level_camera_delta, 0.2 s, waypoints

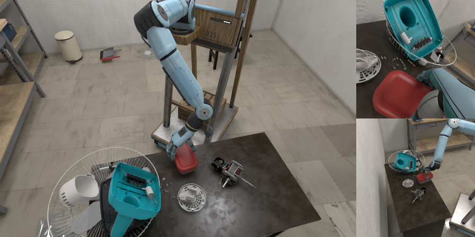R 16 781 486, 8 99 -13, -93 3 -36, 94, tips 16 -9 124, 21 99 125, 4 100 125, -13 100 122, -28 98 106. Camera 854, -1 74 67, 100 1 0

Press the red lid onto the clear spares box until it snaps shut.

R500508500500500500486t500540503i499478502m500489500r500495500l501498501
